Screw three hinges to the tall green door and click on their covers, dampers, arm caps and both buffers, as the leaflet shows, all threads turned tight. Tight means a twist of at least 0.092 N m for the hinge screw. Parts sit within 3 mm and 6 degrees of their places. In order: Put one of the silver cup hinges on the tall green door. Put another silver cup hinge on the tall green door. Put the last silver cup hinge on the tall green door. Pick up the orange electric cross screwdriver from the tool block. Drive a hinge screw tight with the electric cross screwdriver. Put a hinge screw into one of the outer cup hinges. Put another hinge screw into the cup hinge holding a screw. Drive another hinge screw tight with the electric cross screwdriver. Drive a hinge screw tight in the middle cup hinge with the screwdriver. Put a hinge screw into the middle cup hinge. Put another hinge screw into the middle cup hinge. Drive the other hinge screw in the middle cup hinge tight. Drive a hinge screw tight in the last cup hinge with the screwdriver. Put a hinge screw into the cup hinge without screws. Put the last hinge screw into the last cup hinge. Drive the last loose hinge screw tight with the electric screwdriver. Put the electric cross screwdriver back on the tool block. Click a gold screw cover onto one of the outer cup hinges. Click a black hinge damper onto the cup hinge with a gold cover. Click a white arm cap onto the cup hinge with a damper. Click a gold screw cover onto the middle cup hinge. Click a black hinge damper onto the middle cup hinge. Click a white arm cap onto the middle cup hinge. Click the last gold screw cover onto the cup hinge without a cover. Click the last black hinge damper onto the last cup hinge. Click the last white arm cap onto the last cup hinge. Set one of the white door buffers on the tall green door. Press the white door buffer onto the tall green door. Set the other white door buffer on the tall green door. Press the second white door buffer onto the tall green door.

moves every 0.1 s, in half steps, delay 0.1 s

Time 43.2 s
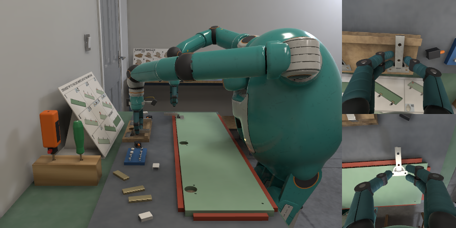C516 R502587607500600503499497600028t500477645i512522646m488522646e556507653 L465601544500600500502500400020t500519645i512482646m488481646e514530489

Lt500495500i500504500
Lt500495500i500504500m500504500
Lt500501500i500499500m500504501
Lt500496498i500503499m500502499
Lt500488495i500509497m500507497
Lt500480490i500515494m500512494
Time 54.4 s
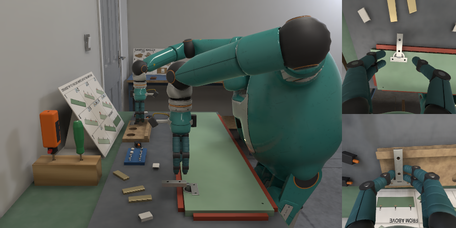C516 R463601583499600500502500400014t500484646i512516647m488515647e521523627 L506587433501600497498503600057t500538646i512464647m488463646e559506386

Rt500520490i500484494m500485494
Ri500484494m500485494
hold
hold
R500480500
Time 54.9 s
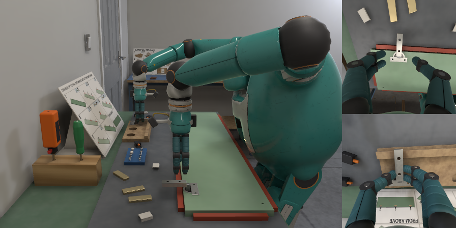C516 R463601583499600500502500400010t500487645i512514646m488514646e521523627 L506587433501600497498503600057t500538646i512464647m488463646e559506386

R501460497500496500500
R513446483500476500500
R530448466499452498500
R543460450500428500500
R551478441500414500500e495482493
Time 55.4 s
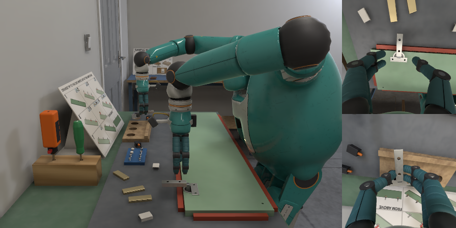C516 R467590578500600500528500404010t500487645i512514646m488514646e522518628 L506587433501600497498503600057t500538646i512464647m488463646e559506386

R553488436500408500500
R554490433499406498500
R554492433499408498500
R555494435500408500500
R555496435500406500500
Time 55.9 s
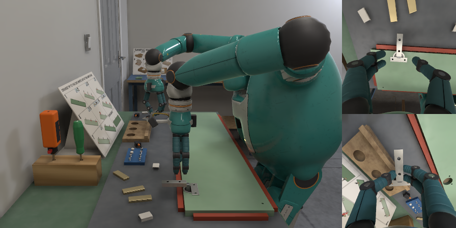C516 R482587560500600500592500460010t500487645i512514646m488514646e520516625 L506587433501600497498503600057t500538646i512464647m488463646e559507386

R555496435500406500500
R555496435499406498500e480496463
R555498435499408498500e478496457
R555500435500406500500e476500453
R555502435500406500500
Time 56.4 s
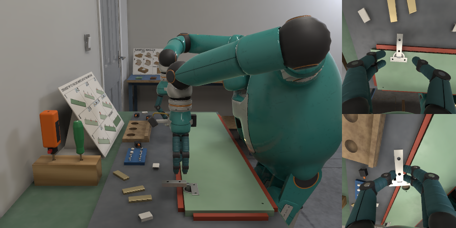C516 R497586542500600500588500547010t500487645i512514646m488514646e514516615 L506587433501600497498503600057t500538646i512464647m488463646e559506386

R552500434497408499500
R553502436497408499500
R552506438500410500500
R548510444500418500500
R534518460499442498500
